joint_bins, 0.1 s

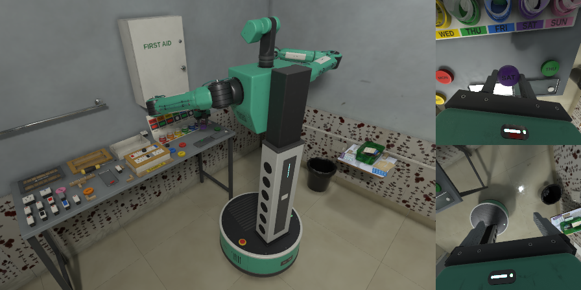R joints 105 80 -94 131 -81 97 -127, 404 -363 1075, 0 0 -100, -1 -100 0, 110. L joints 70 39 -92 108 -109 81 -112, 515 148 829, 0 -1 -100, -5 -100 1, 47. Torso joints 656. Base. Camera -867 780 1605, 75 -40 -53, -49 -87 -3

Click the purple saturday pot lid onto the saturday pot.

128 128 128 128 128 128 128 255 132 123 130 117 133 130 115 87 128 128 128 128
